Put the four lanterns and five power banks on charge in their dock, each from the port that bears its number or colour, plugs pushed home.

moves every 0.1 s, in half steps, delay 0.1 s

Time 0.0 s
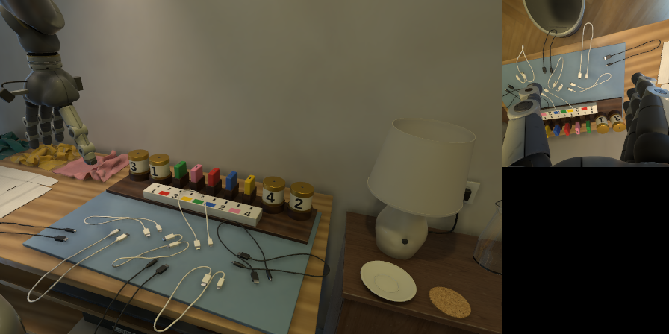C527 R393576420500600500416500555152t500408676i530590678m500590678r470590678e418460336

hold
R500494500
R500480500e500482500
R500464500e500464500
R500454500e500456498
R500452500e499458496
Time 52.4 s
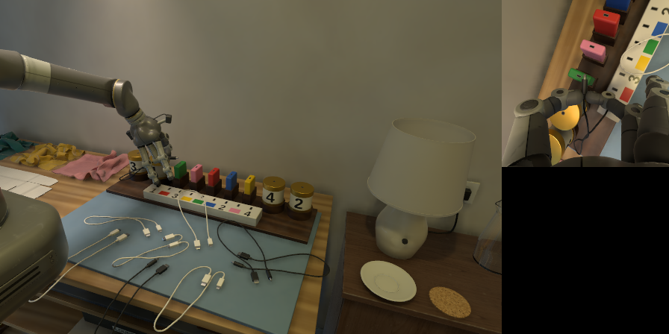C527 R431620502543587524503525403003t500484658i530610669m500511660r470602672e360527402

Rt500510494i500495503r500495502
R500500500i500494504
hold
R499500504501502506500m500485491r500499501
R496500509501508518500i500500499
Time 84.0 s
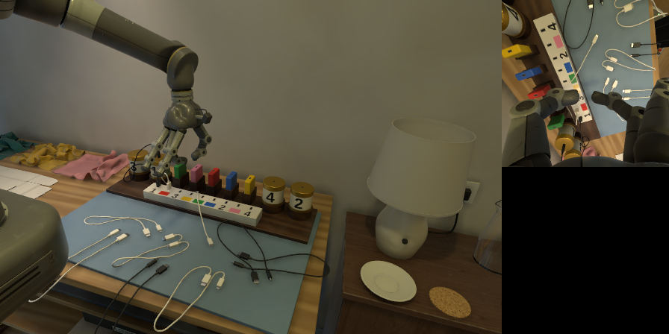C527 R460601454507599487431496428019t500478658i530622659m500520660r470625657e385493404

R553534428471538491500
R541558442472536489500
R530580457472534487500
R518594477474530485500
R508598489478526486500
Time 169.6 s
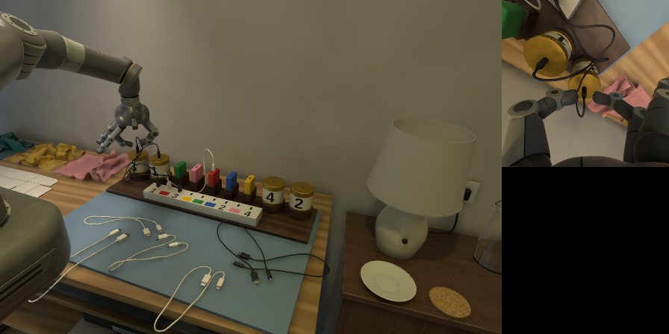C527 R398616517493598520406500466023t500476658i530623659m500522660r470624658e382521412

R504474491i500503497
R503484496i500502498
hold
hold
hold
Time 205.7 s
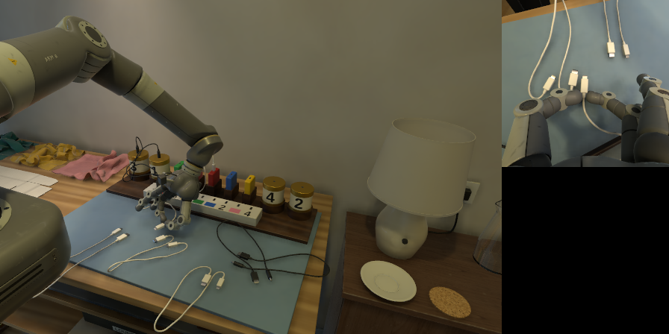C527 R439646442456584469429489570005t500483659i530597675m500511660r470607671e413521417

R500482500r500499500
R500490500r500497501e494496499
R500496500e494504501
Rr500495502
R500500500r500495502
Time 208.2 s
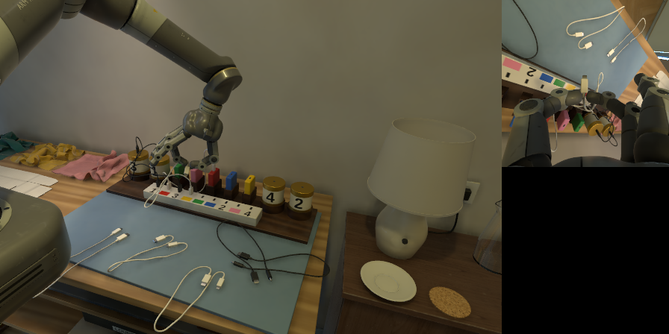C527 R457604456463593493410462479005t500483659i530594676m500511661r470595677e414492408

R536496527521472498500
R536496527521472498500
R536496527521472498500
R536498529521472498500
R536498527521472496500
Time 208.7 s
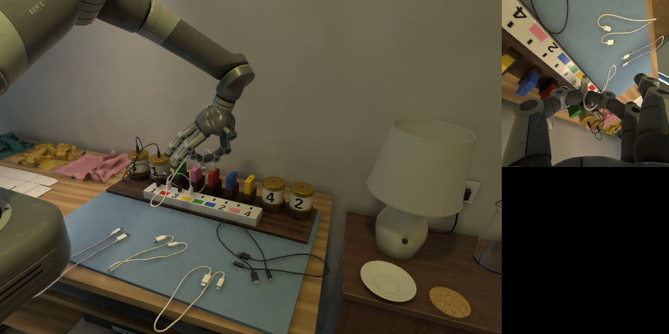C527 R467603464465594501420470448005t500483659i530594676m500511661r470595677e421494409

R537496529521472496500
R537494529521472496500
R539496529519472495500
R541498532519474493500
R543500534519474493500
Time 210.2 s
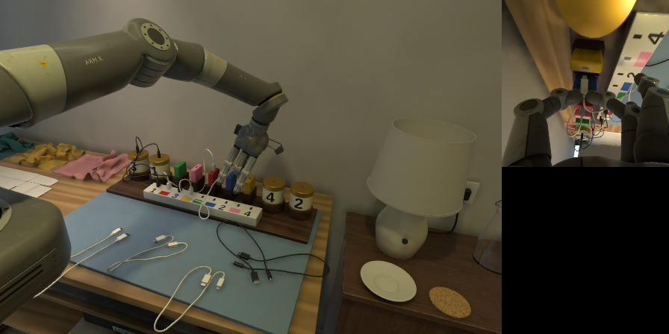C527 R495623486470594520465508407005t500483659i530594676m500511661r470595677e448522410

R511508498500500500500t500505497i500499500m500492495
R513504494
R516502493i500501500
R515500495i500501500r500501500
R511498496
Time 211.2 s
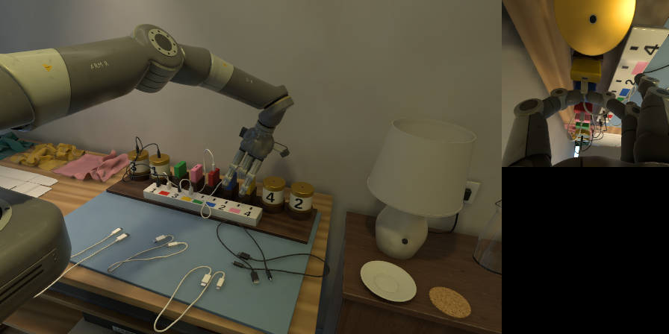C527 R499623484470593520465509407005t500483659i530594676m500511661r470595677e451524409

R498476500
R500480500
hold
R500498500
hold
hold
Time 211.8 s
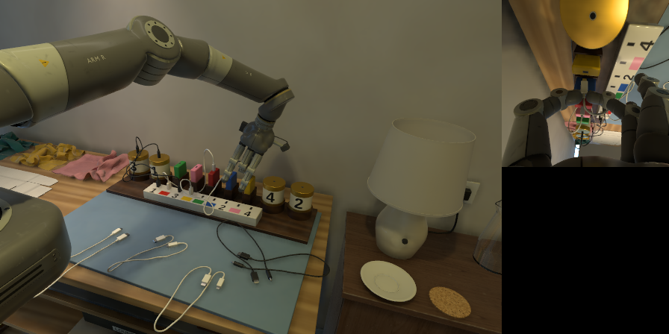C527 R499619484470594520465508407005t500483659i530594676m500511661r470595677e450521409

Rt500507496i500501499m500489493r500501499
Rt500508496i500501500m500488493
Rr500500499
Rm500488492
Ri500499500
hold
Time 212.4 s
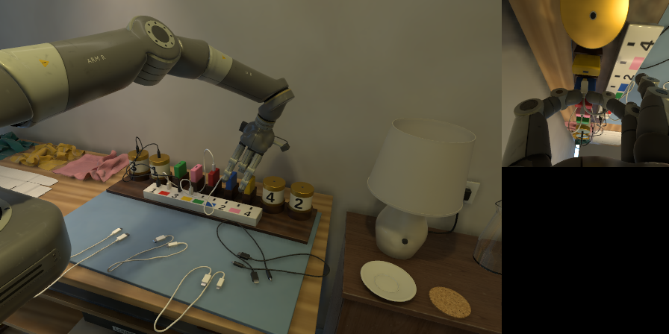C527 R499619484470594520465508407005t500483659i530596676m500511661r470594676e450521409

hold
hold
hold
R507500495508498503500
R514502492513498506500
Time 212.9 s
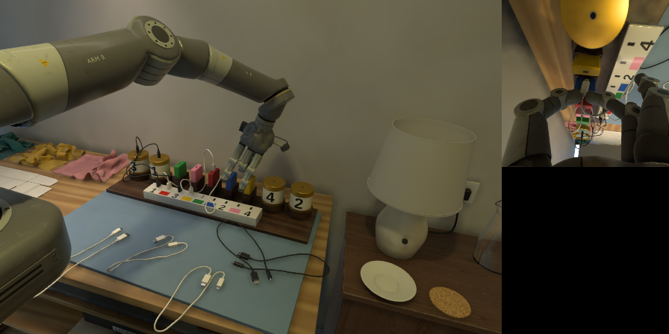C527 R499619484470593520465509407005t500482660i530595676m500510659r470594676e450521409

R516502489515498507500t500510494m500488494
R516500491517498509500t500509494m500489495r500500501
R514502492517498509500
R514502492515498507500
R507504497
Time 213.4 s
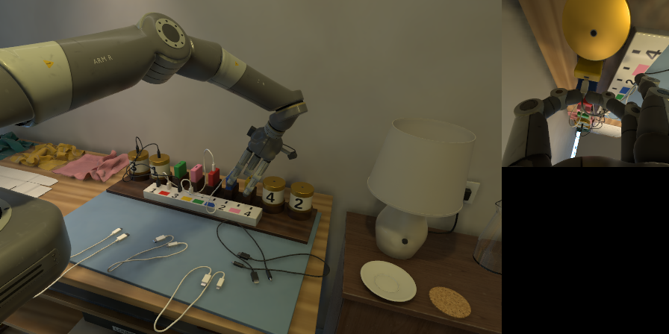C527 R503619482463587533466521408005t500482660i530595676m500510660r470595676e456519406

R500504500
hold
hold
hold
R500500500
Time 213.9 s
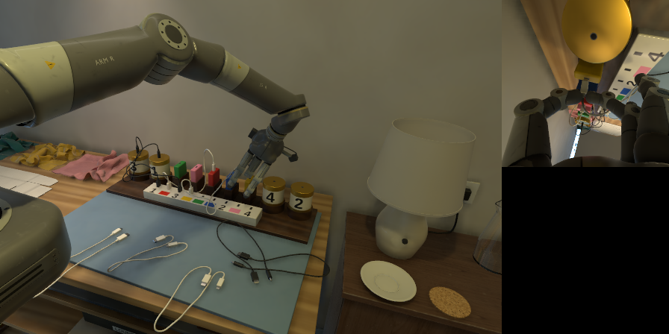C527 R503620482462586535466522408005t500482660i530595676m500511660r470595677e457519405

hold
R498502500
R496502501
R496504501
R496504501
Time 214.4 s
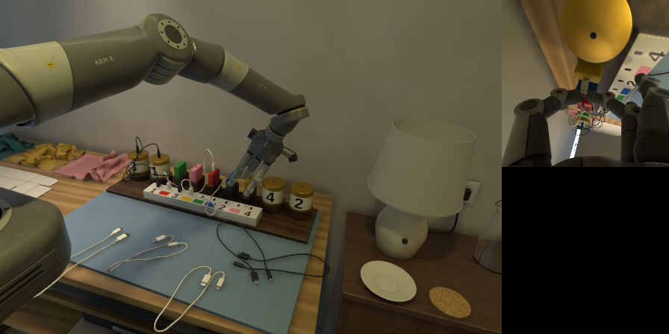C527 R503620482462586535466522409005t500482659i530595676m500511660r470595677e457519405

R498504500
R498502498
R500504498498500498500m500488493
R502506500497502493500t500509495m500486492
R502508502492504486500t500511494m500484490
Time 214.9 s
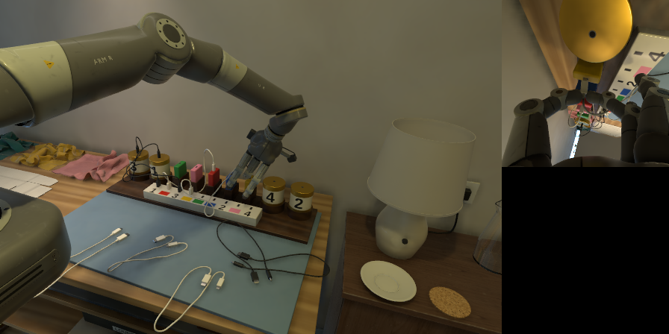C527 R503621482463586534466522408005t500483659i530595676m500511661r470595677e456519406

R501508504486506477500t500512493m500482489
R501508504484506475500t500513492m500480487
R501508504486506477500t500515491m500478485
R504510503487504481500t500516490m500476483
R502510502487504483500
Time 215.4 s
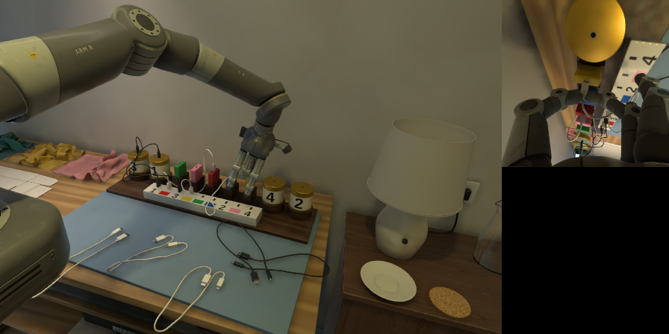C527 R503621483482595526466519408005t500483659i530595676m500511660r470595677e444516411

R502512500483504479500
R504516499479506472500t500517489m500476484
R502514498482504476500
R498512502490502488500
R498512502
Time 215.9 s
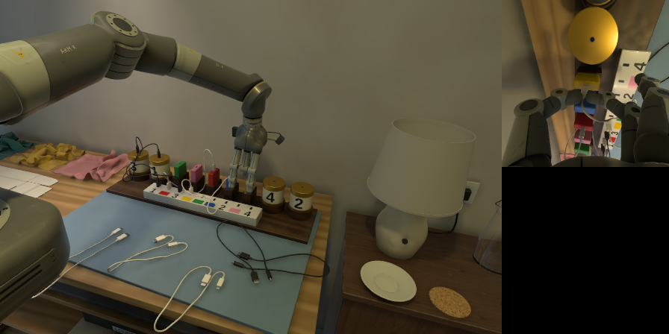C527 R504622483501599513466513407005t500483659i530595676m500511660r470595677e432519414

hold
hold
R500514498t500523484i500501500m500468476r500501499
R501518496t500525482m500466473
R501522496
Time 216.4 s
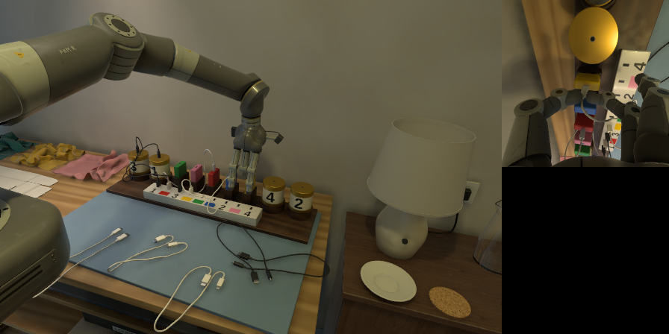C527 R504622483502599513466513407005t500483659i530595676m500511660r470595676e431520415

R499526496i500499500m500465473
R499528494r500499500
R499526494
R499528496
R498530498
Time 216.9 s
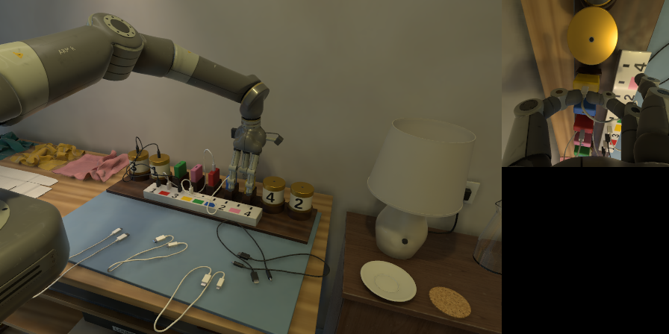C527 R504622483503599513466513407005t500483659i530595676m500511660r470594676e431520415

R496530499
R494532501
R496532499
R498532498
R503532496
R505534495
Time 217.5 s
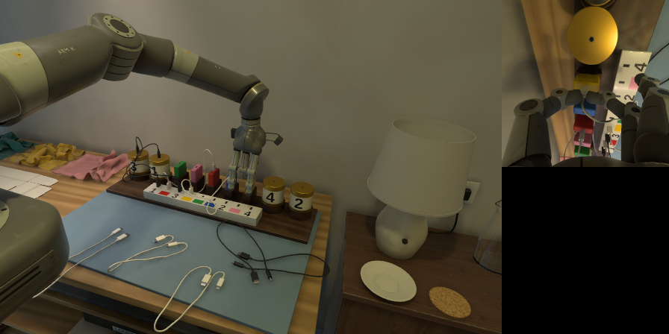C527 R504623483503599513466513407005t500483659i530595676m500511660r470594676e431520415

R505532497
hold
hold
R498524498t500522484i500503499m500468476r500503499
R496516499t500512491i500513493m500483488r500512494
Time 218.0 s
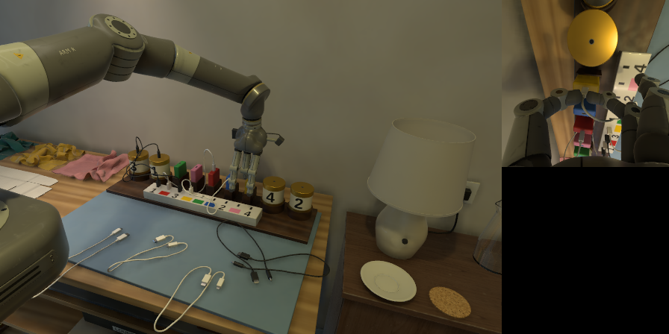C527 R504623483503599513466513407005t500483659i530595676m500511660r470594676e432521415

R496508499t500499498i500521488m500503498r500522488
R498500500t500494499i500526483m500510500r500521487e496504501
R509490496t500493500m500512501r500516489
R522480492r500511491
R528474489t500497500i500503497m500504501
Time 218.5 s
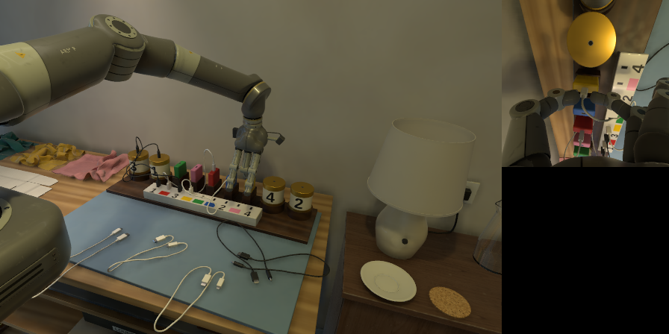C527 R505621482502599512466512407019t500478658i530623659m500520660r470619662e431520415

R528470489t500499500m500500501
R520470491i500501499m500499500
R509474496i500503497
R502484498t500501500
R500496500
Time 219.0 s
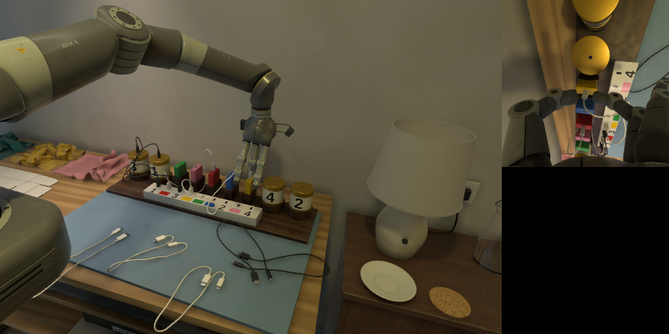C527 R511614480502599512466512407022t500476658i530622659m500522660r470624657e435517413

hold
hold
hold
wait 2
R492484497
R483468491502498498500
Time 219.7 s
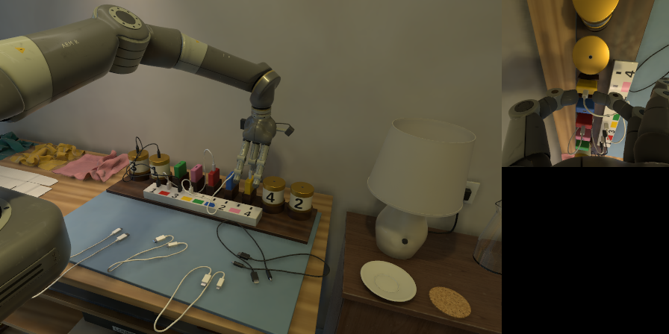C527 R511614480502599512466512407022t500477658i530622659m500522660r470624657e435516413

R465454482503492496500
R446450472501488494500
R425460464501484492500
R410478456501478492500
R405492453502476490500e387454482
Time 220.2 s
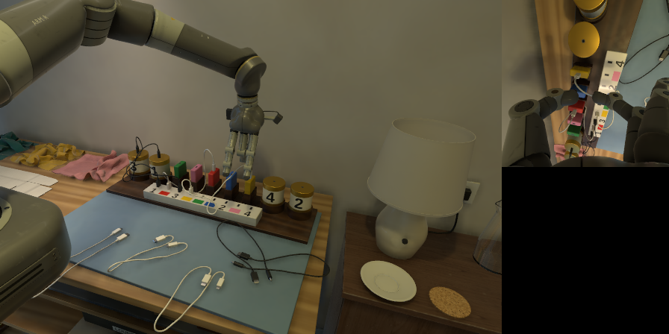C527 R499603474505599515474516405022t500477658i530622659m500522660r470624657e417502412

R405500453502474488500e387464476
R405504453502472486500
R405506453502470486500
R407506451501468484500
R407506453501468484500
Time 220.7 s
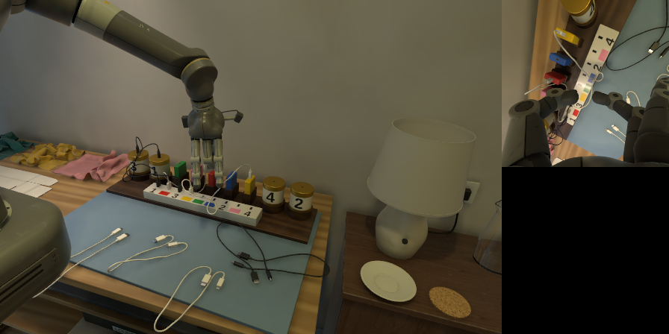C527 R472603461512597521503521402022t500477658i530622659m500522660r470624657e387490404

R405506453501468484500e404480444
R405506453499468482500
R405506453499468482500
R405506453499468482500
R407506451498468479500
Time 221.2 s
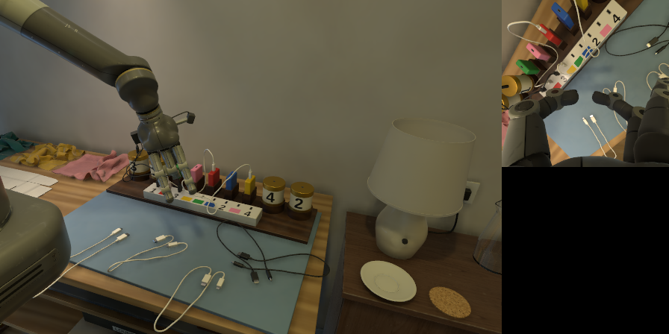C527 R446604447521594528536519409022t500477658i530622659m500522660r470624657e361484387

R407506453498470479500e410508411
R405508453497470481500e415514408
R407514453497472481500
R414534456497474481500
R425556462497476483500
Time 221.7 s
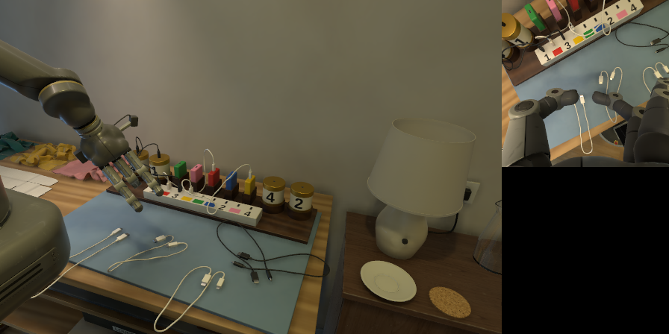C527 R420606434530589534564508424022t500477658i530622659m500522660r470624657e337485361

R446578474497478485500e439588455
R466594484497480485500e441616469
R481598491498484487500e455624482
R489594494497486491500e466616486
R494580497499492496500
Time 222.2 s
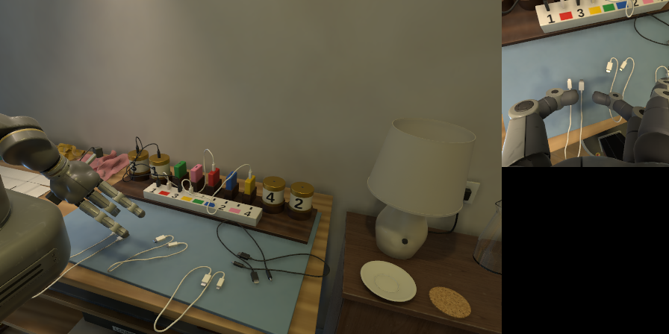C527 R407628427536585538578495438022t500477658i530622659m500522660r470624657e321511349

R496562497
R496540497
R498522498
R498510500
hold
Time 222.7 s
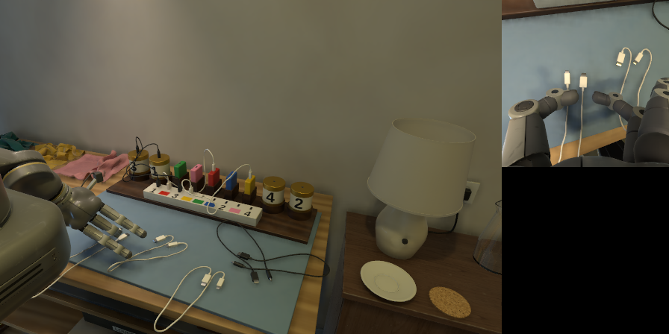C527 R406643427537584539580493441022t500477658i530622659m500522660r470624657e318528348

hold
hold
hold
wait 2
R505512505
R508526510
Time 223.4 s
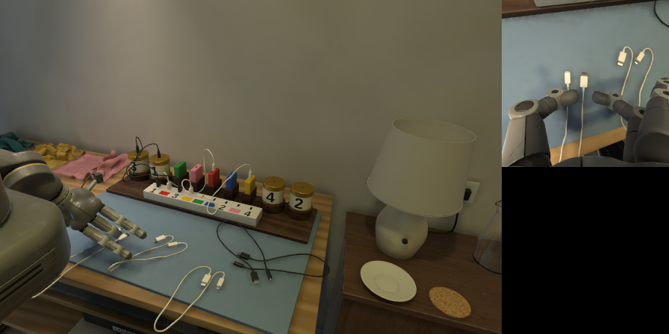C527 R406644427536585539580493441022t500477658i530622659m500522660r470624657e318528348

R510532510
R508530510
R507526505
R504520503
R500516502
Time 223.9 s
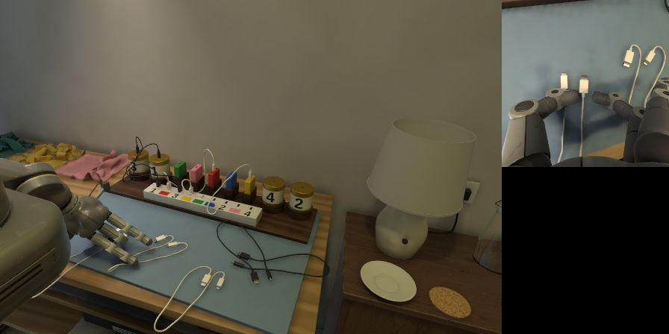C527 R408652429536585539580493441022t500477658i530622659m500522660r470624657e319536351

R500514500
hold
hold
hold
hold
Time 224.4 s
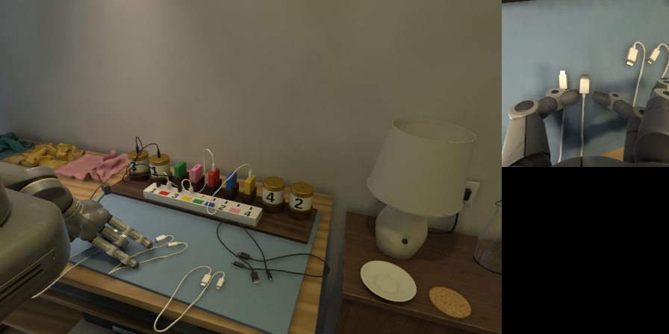C527 R408654429536585539580493441021t500477657i530622659m500522660r470625656e320539352

Rt500499501
Rt500504501i500503497m500495500
hold
Rt500504500m500495500
Rt500504500i500503497m500495500
Rm500495500
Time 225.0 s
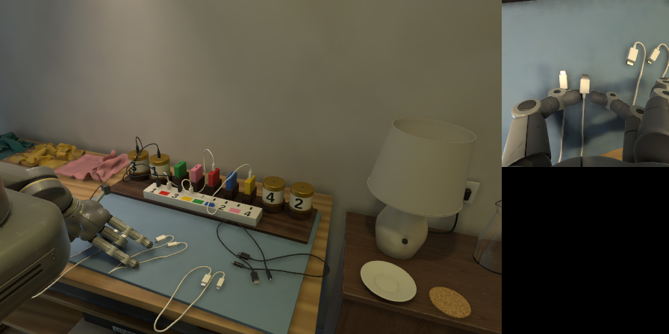C527 R408654429536585539580493441013t500480658i530621660m500516660r470625656e320539352

Rt500503500m500495500
Rt500500499m500499499
Rt500504498i500502498m500493497r500496503
Rt500507496i500498501m500488493r500493506
Rt500509495i500495504m500485492r500493506
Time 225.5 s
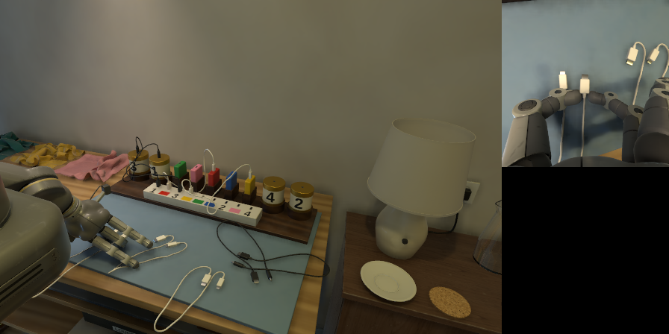C527 R408654429536585539580493441009t500481658i530620661m500514660r470624657e320539352

Ri500493505r500493506
Rt500510495i500495504r500492506
Ri500497502
Rm500485491r500492506
hold
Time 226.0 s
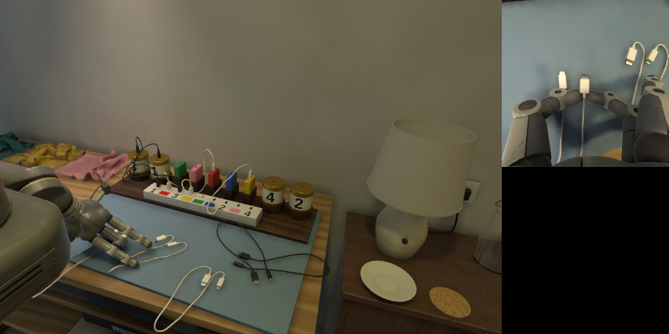C527 R408653429537585539580492441009t500481658i530608671m500514660r470622659e320538352

Ri500501499r500492506
hold
R500498502
R500486502
R498474502m500484491r500492506
R500464500r500492505
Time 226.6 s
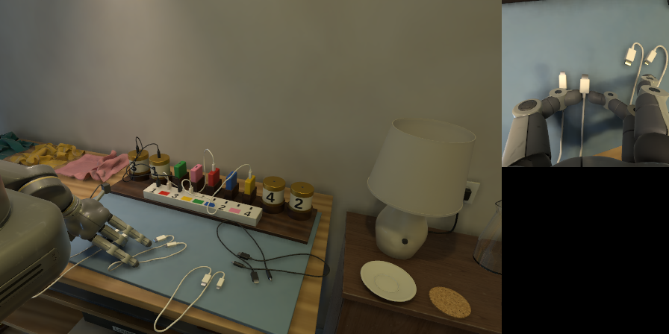C527 R408652429537585539580492441009t500481659i530603673m500514660r470617662e320537352

R500460500t500508496m500488494r500492505
R500464500t500505497i500504497m500492496r500492505
R500472500r500493504
R500480500i500505497r500494504
R502488500r500494503
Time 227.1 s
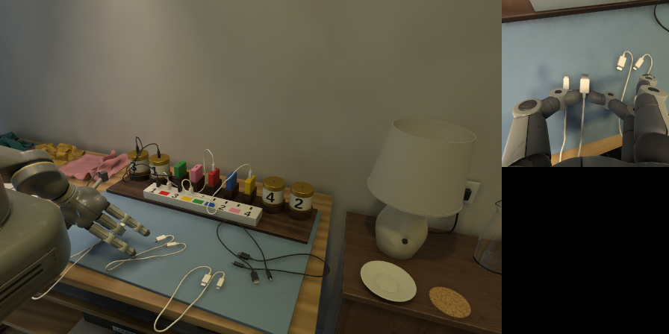C527 R408643429536585539580493441009t500481659i530602674m500514661r470606670e319529351

Rr500495503
Rr500494503
hold
Rr500495503
R502490500500502502500
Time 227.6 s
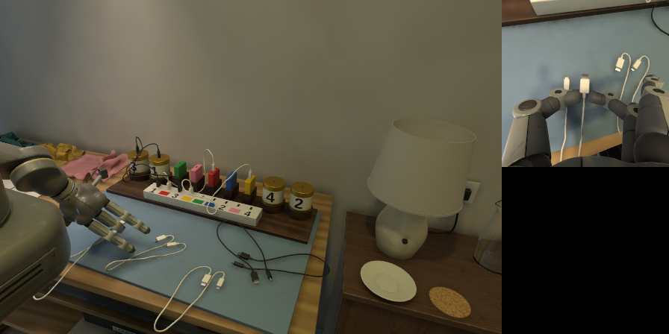C527 R408641429536585539580493441009t500481659i530607671m500514661r470598674e319527351

R506472503501504504500
R507450505503508509500
R511428508501512514500
R516412511502518521500
R522406516504522525500t500506497m500491496
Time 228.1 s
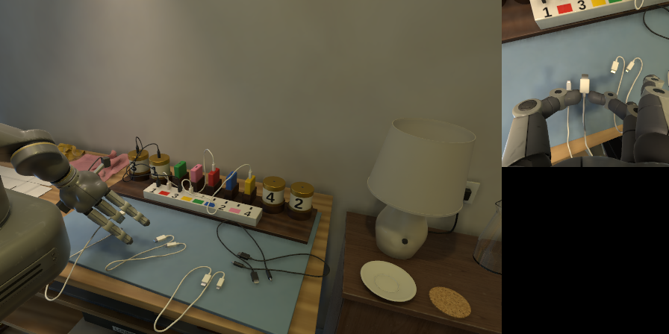C527 R409631431533586538577499436009t500481659i530607671m500514661r470594676e323514355

R529410521504524525500t500507496m500490494e570378539
R539422529502524525500t500508496m500488494e577400546
R546440541501526527500t500508495m500487492e583424558
R554460548499526526500t500508496m500488494e586446566
R560474549499526526500t500507496m500489494e585468570
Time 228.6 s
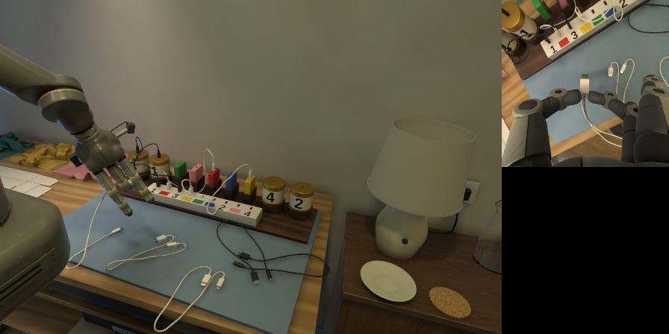C527 R418608438519592535558518420009t500481659i530607671m500514661r470594677e342484367

R560484549499526526500m500488494e583482572
R560492549497526526500m500489494e583492570
R560494551498526524500m500488494e582500565
R560494551498526524500t500508495m500487492e583506559
R558494549495526526500t500509495m500485492e585510556
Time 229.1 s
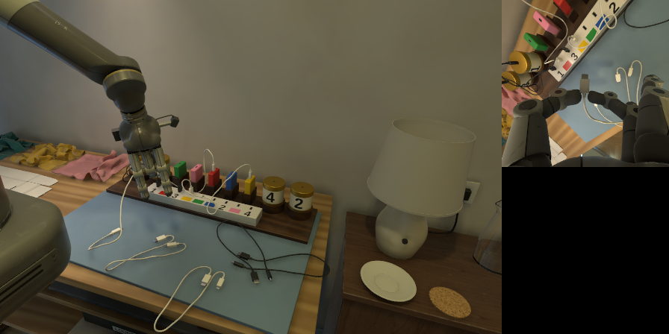C527 R434604452504595530530527408009t500481659i530607671m500514661r470594677e365479387

R560494549495526526500t500510494m500484490e586514552
R562494552496526524500
R564494552494526523500
R566496552492526523500m500484491
R571496557492526523500
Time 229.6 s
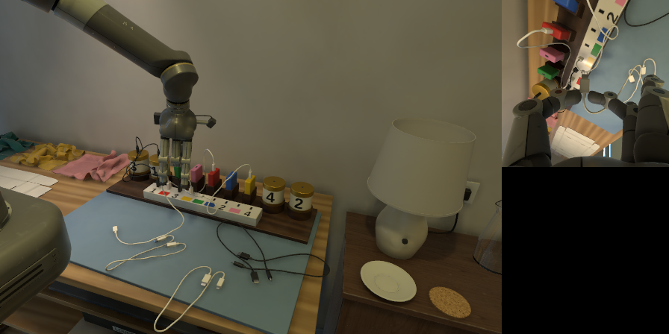C527 R451603466489596525499525403009t500481659i530607671m500514661r470594677e390484401

R574496562492526523500
R574506562492524521500
R571522559493522519500
R562544554495518517500
R546572541498512512500
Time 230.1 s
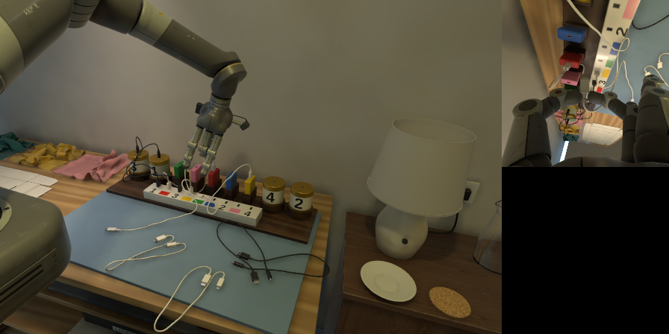C527 R470604482474595519472512405009t500481659i530607671m500514661r470594677e420498411

R528582525499508506500
R510564512
R501540504
R498524502t500509495m500485492
R502516498t500507496m500489494
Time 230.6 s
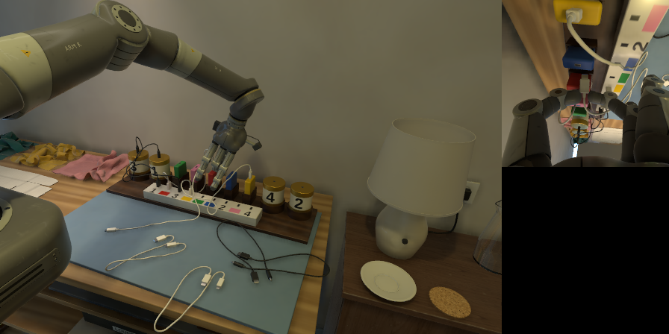C527 R478621489470593519466508406009t500481659i530607671m500514661r470594677e434515413

R509512497t500505497m500492495
R513508494
R516502493
R515500495
R513498496
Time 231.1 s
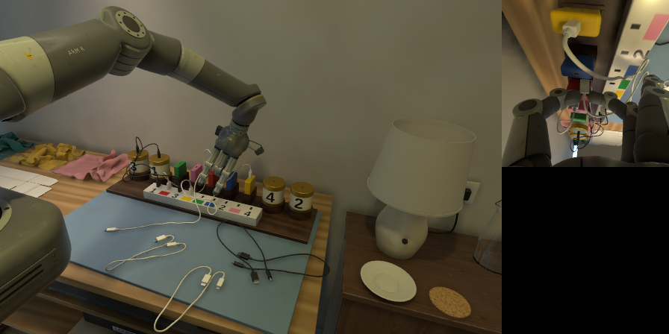C527 R480624488470593519465508407009t500481659i530607671m500514661r470594677e435517413

R509498497
hold
R497498495
R486496487
R471494479502500498500
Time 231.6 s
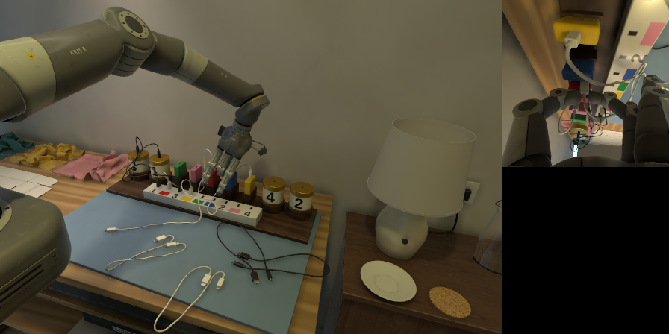C527 R482624487470593519465508407009t500481659i530607671m500514661r470594677e436517413

R456494474507500497500e438460505
R445496468507500497500
R441498465507500495500
R441500465509500496500
R445508468509500497500
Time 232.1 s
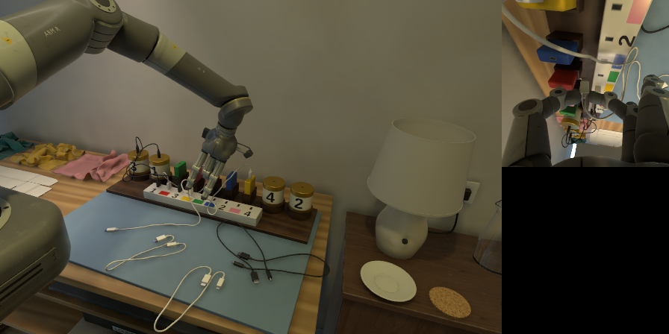C527 R470623479473593525465515407009t500481659i530607671m500514661r470594677e420506413

R456520476504500499500
R476534488
R492540499500498500500
R500534502
R500520502
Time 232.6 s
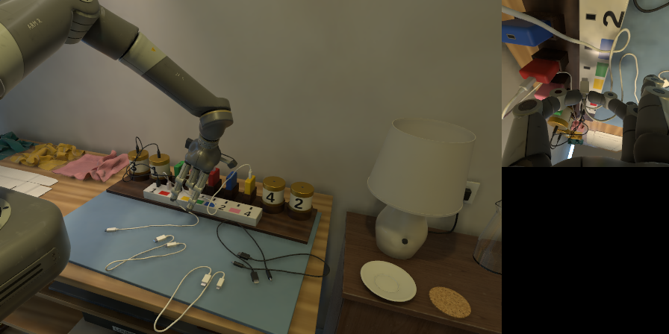C527 R460630474474592529466520408009t500481659i530607671m500514661r470594677e413504413

R500508500
hold
hold
hold
Rt500507496i500501499m500489494r500501499
Rt500508496m500488494
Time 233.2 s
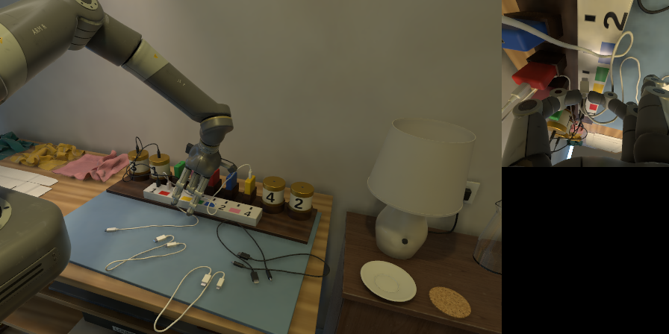C527 R460632474474592529466520408009t500481659i530607671m500514661r470594677e413506414

Rm500487493r500501500
hold
hold
R507502497503500507500r500499500
R515506497506498511500
